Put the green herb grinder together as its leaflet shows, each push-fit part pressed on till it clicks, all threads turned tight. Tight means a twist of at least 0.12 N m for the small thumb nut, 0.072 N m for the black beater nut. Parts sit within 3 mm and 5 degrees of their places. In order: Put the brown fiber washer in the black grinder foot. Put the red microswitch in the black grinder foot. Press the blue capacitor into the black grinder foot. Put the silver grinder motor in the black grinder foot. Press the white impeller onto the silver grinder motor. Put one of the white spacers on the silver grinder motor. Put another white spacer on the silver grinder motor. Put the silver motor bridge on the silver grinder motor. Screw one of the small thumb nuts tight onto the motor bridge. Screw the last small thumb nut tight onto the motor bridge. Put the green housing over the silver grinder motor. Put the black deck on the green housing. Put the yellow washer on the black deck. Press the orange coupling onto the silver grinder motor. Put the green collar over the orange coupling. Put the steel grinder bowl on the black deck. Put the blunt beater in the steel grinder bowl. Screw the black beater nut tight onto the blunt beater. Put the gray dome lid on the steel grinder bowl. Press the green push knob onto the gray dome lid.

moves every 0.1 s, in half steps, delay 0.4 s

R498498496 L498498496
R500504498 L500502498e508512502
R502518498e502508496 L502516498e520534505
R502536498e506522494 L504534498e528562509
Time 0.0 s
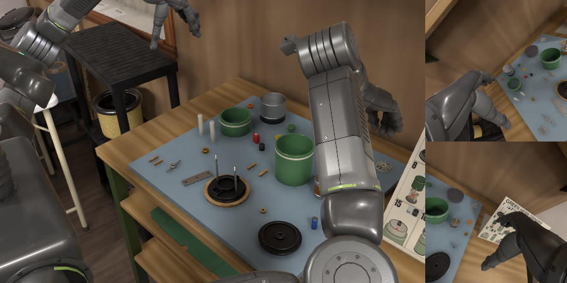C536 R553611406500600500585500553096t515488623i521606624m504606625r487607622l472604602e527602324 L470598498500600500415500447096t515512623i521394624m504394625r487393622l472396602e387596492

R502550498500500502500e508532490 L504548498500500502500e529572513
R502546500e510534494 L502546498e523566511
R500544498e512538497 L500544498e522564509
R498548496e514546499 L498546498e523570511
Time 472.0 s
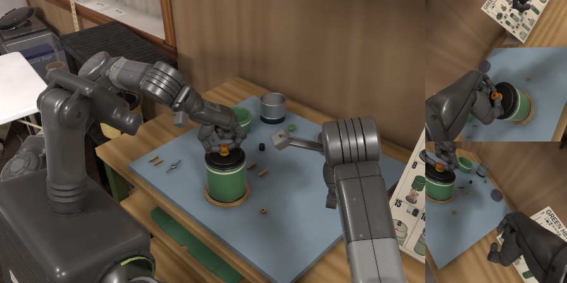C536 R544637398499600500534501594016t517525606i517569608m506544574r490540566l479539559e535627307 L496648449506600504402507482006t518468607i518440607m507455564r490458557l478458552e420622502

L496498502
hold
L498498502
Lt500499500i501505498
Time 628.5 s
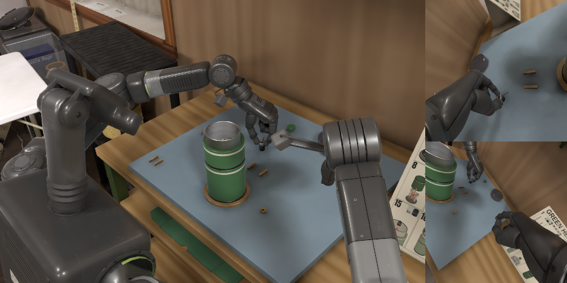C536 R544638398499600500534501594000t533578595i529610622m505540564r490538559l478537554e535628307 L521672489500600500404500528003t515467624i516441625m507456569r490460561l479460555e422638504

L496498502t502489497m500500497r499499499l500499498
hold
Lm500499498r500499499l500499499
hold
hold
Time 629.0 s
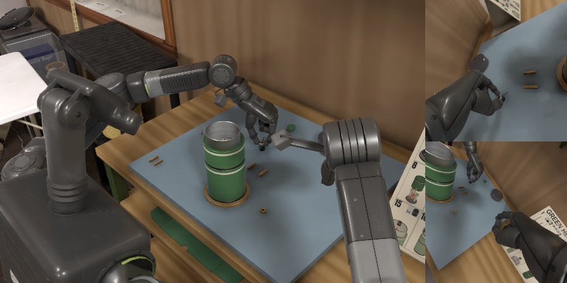C536 R544638398499600500534501594000t533578595i529610622m505540564r490538559l478537554e535628307 L521672489500600500404500528003t515467624i516441625m507456565r490459557l479459552e422638504

L498474498500496500500r499499499
L496450496500490500500
L491424488500480498500
L481412477500470500500e490440494
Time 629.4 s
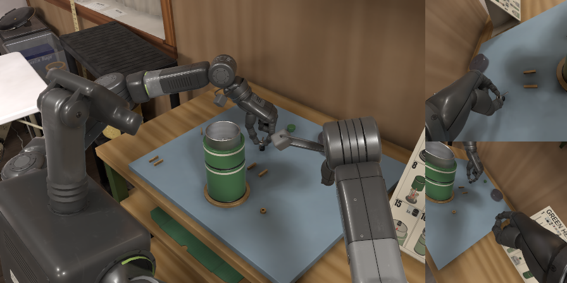C536 R544638398499600500534501594000t533578595i529610622m505540564r490538559l478537554e535628307 L521672489500600500404500528004t515467624i516441625m507455563r490458556l478458551e422638504

L474402465500466500500
L466402452500464500500
L461408442500464500500
L459412438500466500500
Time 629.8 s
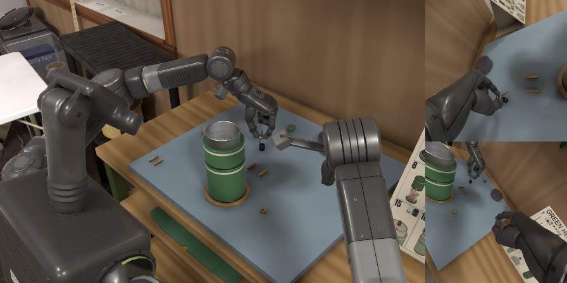C536 R545638398499600500534501594000t533578595i529610622m505540564r490538559l478537554e535627307 L520661488500600500402500519004t516467624i516441625m507455563r490457556l478458551e421630503

L455418432500466500500e489430475
L451422428500466500500e489426469
L450430425500464500500
L450438425500464500500
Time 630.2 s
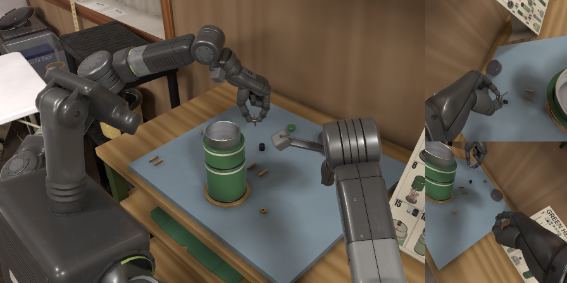C536 R544638398499600500534501594000t533578595i529610622m505540564r490538559l478537554e535627307 L514645479500600500400500497004t516467624i516441625m507455563r489457556l478458551e419620502

L449454427500462500500
L455472434498462500500
L464494448498462500500
L474510463500464502500e507466470
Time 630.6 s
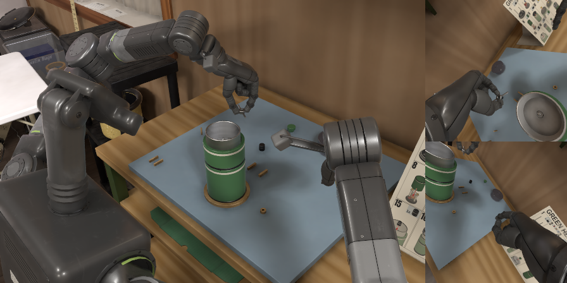C536 R544638398499600500534501594000t533578595i529610622m505540564r490538559l478537554e535628307 L504628463500600501405501470004t516467624i516441625m507455563r489457556l478458551e416603494

L483532479500470502500e509482480
L491546488500478500500e512498493
L494548496e510510504
L498534500e504508506
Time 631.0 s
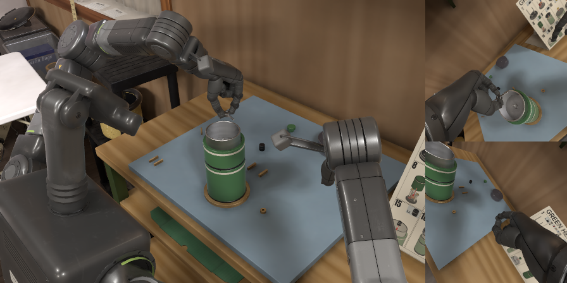C536 R544638398499600500534501594000t533578595i529610622m505540564r490538559l478537554e535628307 L497623452501600500414501448004t516467624i516441625m507455563r489457556l478458551e417596489

L496518502
hold
hold
hold
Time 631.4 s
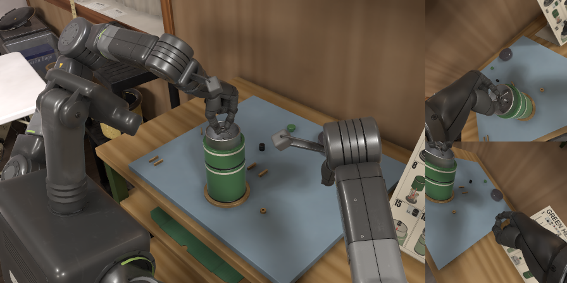C536 R545638398499600500534501594000t533578595i529610622m505540564r490538559l478537554e535627307 L495631449500600501424501435004t516467624i516441625m507455563r489457556l478458551e419594487

L498498500
hold
hold
L498500500
L498504502
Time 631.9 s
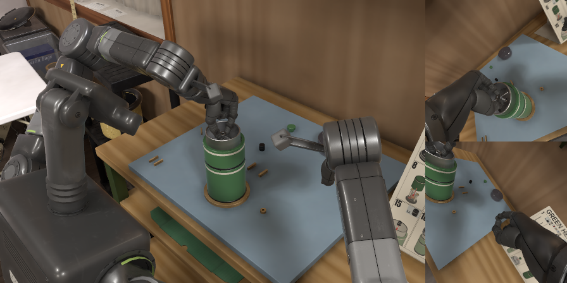C536 R544638398499600500534501594000t533578595i529610622m505540564r490538559l478537554e535627307 L495634449500600501424500435004t516467624i516441625m507455563r489457556l478458551e419595487

L498506502
L496504502
L496502500
L496504500
L498504500
L498504500
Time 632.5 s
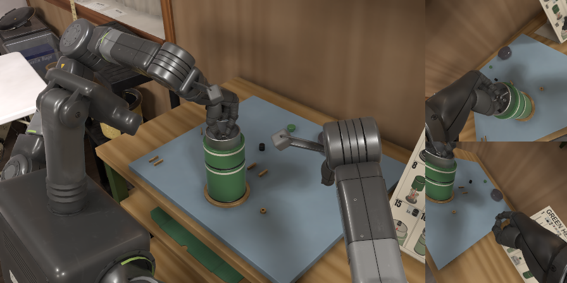C536 R544638398499600500534501594000t533578595i529610622m505540564r490538559l478537554e535627307 L495635449500600501424500435004t516467624i516441625m507455563r489457556l478458551e419595488

L498504500
L496504500
L496504500
L496506500
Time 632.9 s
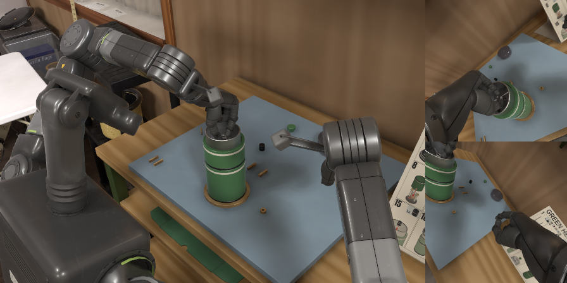C536 R544638398499600500534501594000t533578595i529610622m505540564r490538559l478537554e535627307 L495636449500600501424500435004t516467624i516441625m507455563r489457556l478458551e419596488

L498506500
L498506502
L498504500
L496504500
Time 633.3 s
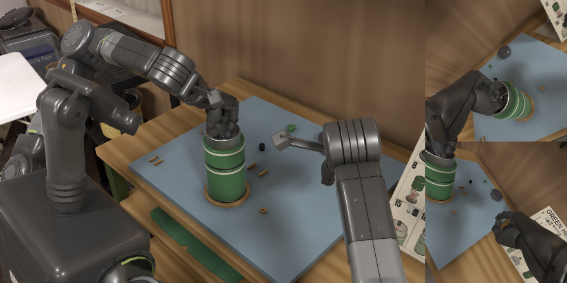C536 R544638398499600500534501594000t533578595i529610622m505540564r490538559l478537554e535627307 L495637449500600501424500435004t516467624i516441625m507455563r489457556l478458551e419596488

hold
hold
hold
hold
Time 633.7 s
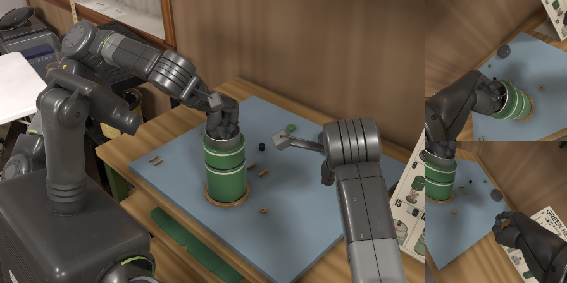C536 R544638398499600500534501594000t533578595i529610622m505540564r490538559l478537554e535627307 L495639449500600501424500435004t516467624i516441625m507455563r489457556l478458551e419597489

L498498500t501494499i501505499
Lt500499500i500501500
Lt500501500i500499500
Lt500501500
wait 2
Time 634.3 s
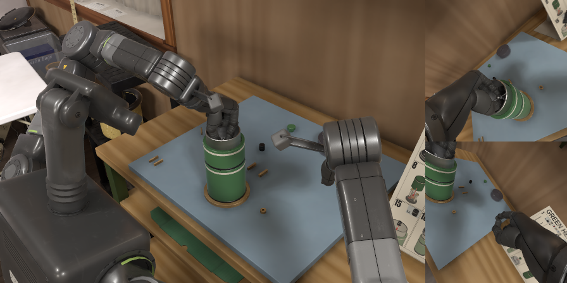C536 R544638398499600500534501594000t533578595i529610622m505540564r490538559l478537554e535627307 L495639449500600501424500435004t516467624i516441626m507455563r489457556l478458551e420597489

hold
Lt500500499
Li499499499
hold
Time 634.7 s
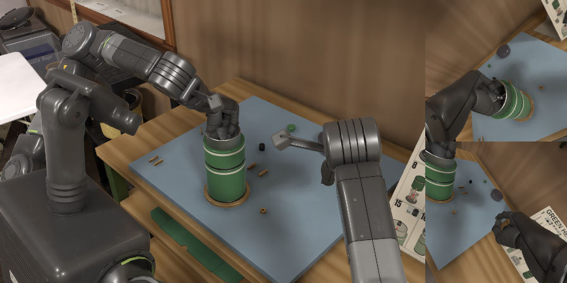C536 R544638398499600500534501594000t533578595i529610622m505540564r490538559l478537554e535627307 L495639449500600501424500435006t515469625i516440626m507455562r489457556l478458551e420597489

hold
Lt500502500i500498500
hold
Rt500494508m500499504 Lt500503501
Rt497473523i498498501m500499522r500500501l500500501 Li500498501
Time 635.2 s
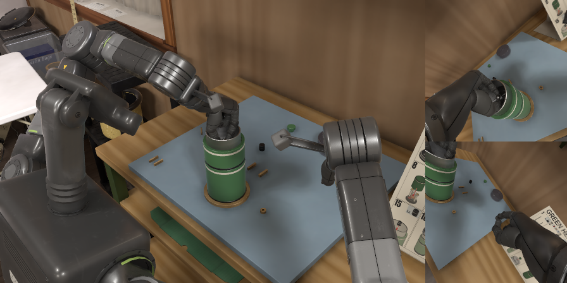C536 R544638398499600500534501594000t533578595i529610622m505540564r490538559l478537554e535627307 L495639449500600501424500435005t515467624i516440625m507455562r489457556l478458551e420597489

Rt490439531i496497502m500526552r500500502 Lt500503501
Rt487427521i496497503m501559554r500501505l501501503 Li500498501
Rt486438504m501558533 Lt500503500i500498500
Rm501542507l501500502
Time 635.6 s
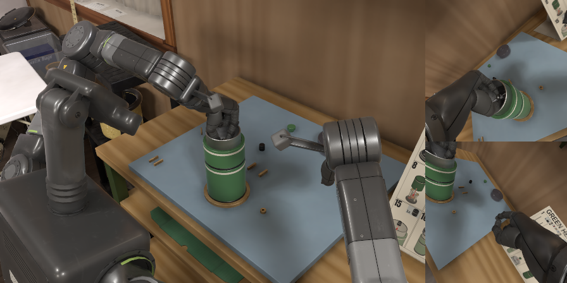C536 R544638398499600500534501594000t533574600i528610622m505539567r490538559l478537554e535627307 L495639449500600501424501435005t516468624i516440625m507455562r489457556l478458551e420597489

Rl500500501
Rr500501501l500500501
hold
Rr500501501l501501501
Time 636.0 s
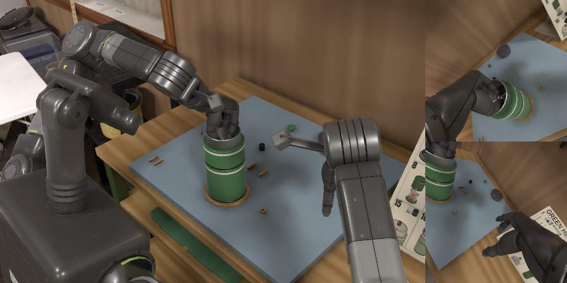C536 R544638398499600500534501594081t520502627i524607624m506589626r490538563l479538557e535627307 L495639449500600501424500435006t516468624i516440625m507455562r489457556l478458551e420597489

Rr500501501 Lt499504501
Rr500501501l500501501 Li499497501
hold
Lt500504500
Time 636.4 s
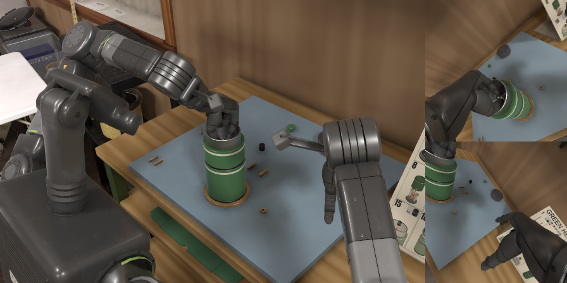C536 R544638398499600500534501594096t516488623i524605625m506606625r490540565l479538558e535627307 L495639449500600501424500435005t516468624i516440625m507455562r489457556l478458551e420597489

hold
Rt500502500i500499500m500499500 L496488502t500508500i500493500m500500501r500500501
L496466500t499512501i499489500m500500504r500503503l500501501
L496444500t499513501i499487500m500501504r500502506l501502505
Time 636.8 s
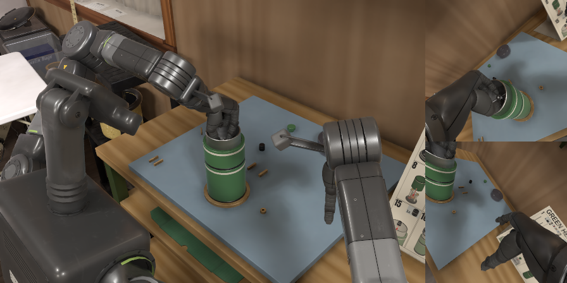C536 R545638398499600500534501594096t516488623i524605625m506606625r490540566l479539559e535627307 L495639449500600501424500435006t515468624i516439626m507455562r489457556l478458551e420597489

L498434500t500511501i499489500m500501507r500501504l500502504
L502438508500502500500t500501500i499497500m499500506r500500503l501501506
L511452523500506500500t500495500i500503500m499500506r500500502
L524472543500510500500t500494500i500505500m500500502l501501503e496506508
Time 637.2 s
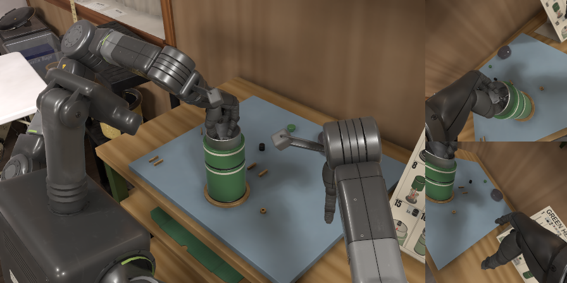C536 R544638398499600500534501594096t516490623i524600626m506605625r490540566l479539559e535627307 L495634449500600501424500435020t515477624i515430625m507456566r490460559l478459553e419595487

L537496564500512500500t500496500m500500502r500500502l500500502
L546516578500512500500i500503500m500500502r500500502l500500501
L552536587500510500500r500500502
L552548585500510498500r500500502
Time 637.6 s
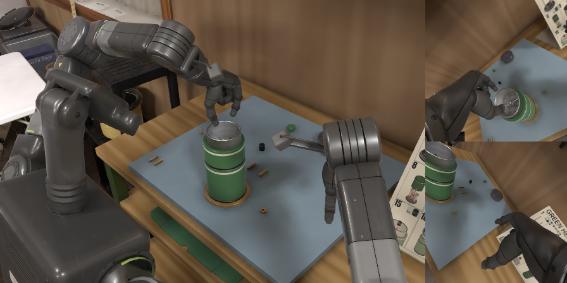C536 R544638398499600500534501594096t515490623i524599626m506605625r490540566l479539559e535627307 L498624453500600501421500438019t515477625i515429625m506456572r490460563l479461558e418594487

L548560582500510498500e509546526
L544570576500508498500
L541578570500508498500
L535588560500508498500
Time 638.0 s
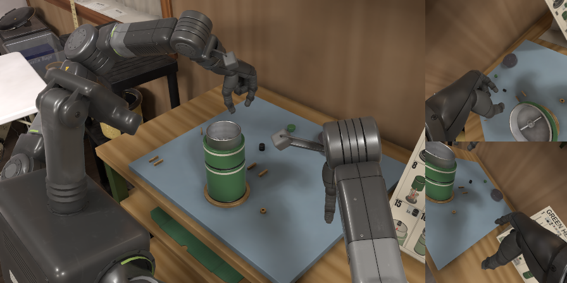C536 R545638398499600500534501594096t515490623i524599626m506605625r490540566l479539559e535627307 L509630470499600500417500445016t515475625i515431625m506457574r490460565l478461559e420602492

L528596549500508498500
L518594535500508500500e505550518
L511586521500508500500e501540514
L504570510
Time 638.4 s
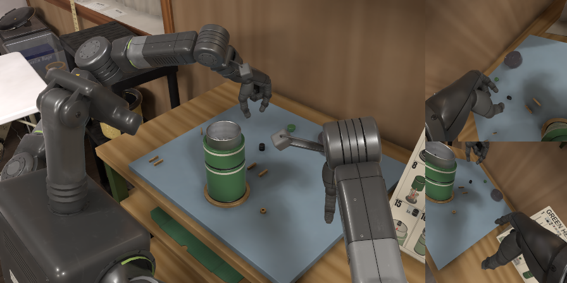C536 R544638398499600500534501594096t515490623i524599626m506605625r490540566l479539559e535627307 L518646484500600500413500450016t515475625i515431625m506457574r490460566l479461559e422613497

L500552504500502498500
L498530502
hold
hold
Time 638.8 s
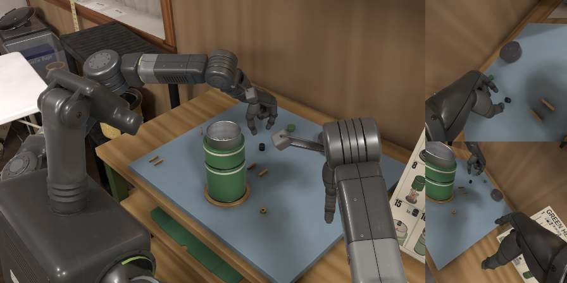C536 R544638398499600500534501594096t515490623i524599626m506605625r490540566l479539559e535628307 L521664489499600500411499454016t515475625i515431625m506457574r490460566l479461559e423622501

hold
hold
hold
hold
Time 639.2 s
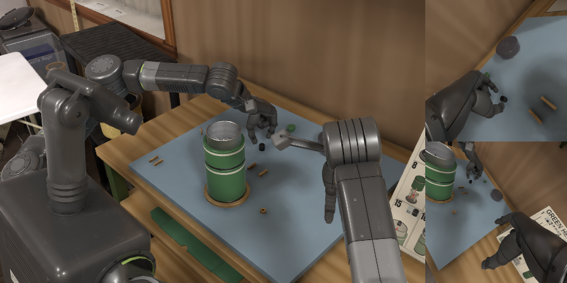C536 R544638398499600500534501594096t515490623i524599626m506605625r490540566l479539559e535628307 L521668489500600500411500454016t515475625i515431625m506457574r490460566l479461559e423624501

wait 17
L498512500
L498526500
L496530500
L496520500
L498510500
hold
hold
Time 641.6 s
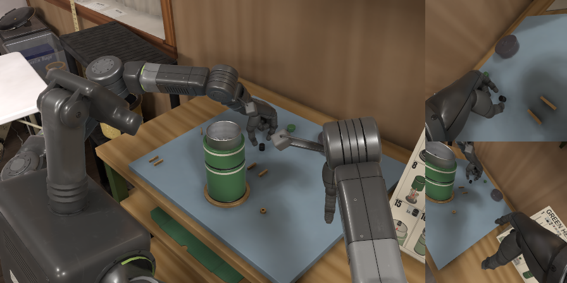C536 R544638398499600500534501594096t515490623i524600626m506605625r490540566l479539559e535628307 L521672489500600500411500454016t515475625i515431625m506457574r490460566l479461559e423626502

hold
hold
hold
Ri500504499
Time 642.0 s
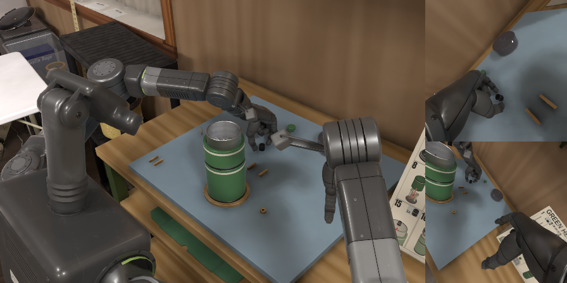C536 R544638398499600500534501594096t515490623i524600626m506605625r490540566l479539559e535627307 L521674489500600500411500454016t515475625i515431625m506457574r490460566l479461559e423627502

hold
hold
hold
hold
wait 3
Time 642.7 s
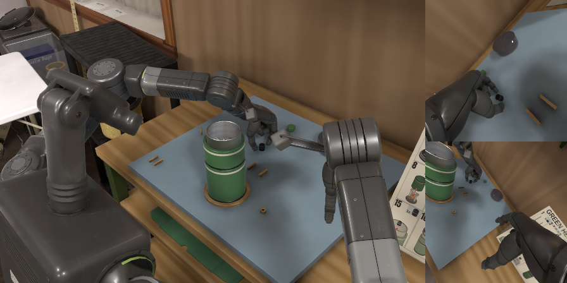C536 R544638398499600500534501594096t515490623i524604625m506605625r490540566l479539559e535628307 L521674489500600500411500454016t515475625i515431625m506457574r490460566l479461559e423627502

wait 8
Lt500496500i500504500
Lt500494500i500505500
Lt500494500i500506500
Lt500495500i501506500
Lt500495500i501506500
Lt500495500i501506500
Lt500497499i500503499
Lt501493497i501507497m500500498r500500498l500500499
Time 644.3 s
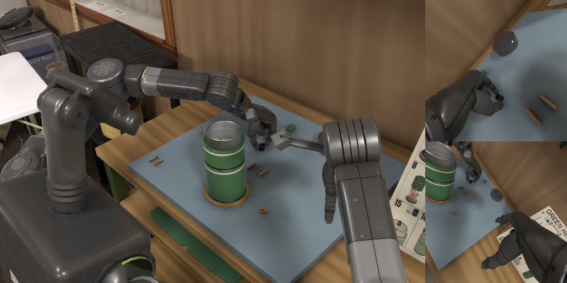C536 R544638398499600500534501594096t515490623i524604625m506605625r490540566l479539559e535627307 L521674489500600500411500454008t515469625i515437626m506457574r490460566l479461559e423627502

Lt501489496i501511496m500500497r500500497l501500497
Lt501488496i502511496m500500497
Lm500500497r500500497l501499497
Lm500500497r500500497
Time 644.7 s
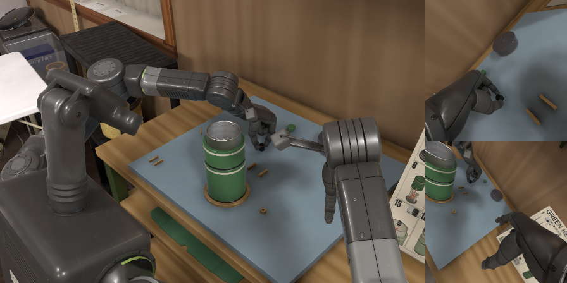C536 R544638398499600500534501594096t515490623i524604625m506605625r490540566l479539559e535628307 L521674489500600500411500454004t515467625i516440626m506456574r490460566l478461559e423627502

Lm500500497l500500498
Lm500500497r500500497l500500498
hold
Lt502489497m500500497r500499497l500499498
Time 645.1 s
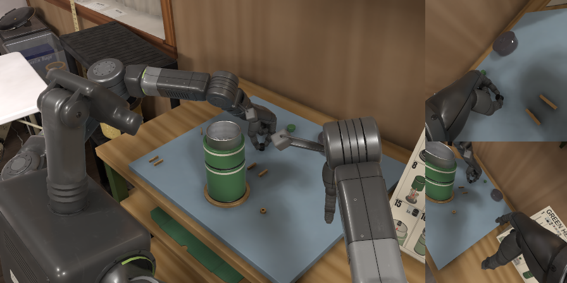C536 R544638398499600500534501594096t515490623i524604625m506605625r490540566l479539559e535628307 L521674489500600500411500454003t515466624i516441625m506456570r490460562l479460556e423627502

hold
Lm500500497r500499498l500499498
hold
hold
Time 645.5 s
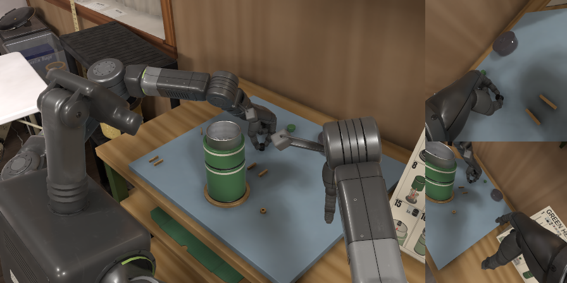C536 R544638398499600500534501594096t515490623i524604625m506605625r490540566l479539559e535627307 L521674489500600500411500454003t515466624i516441625m506456567r490460559l479460553e423627502

Lm500499499r500498499
hold
hold
hold
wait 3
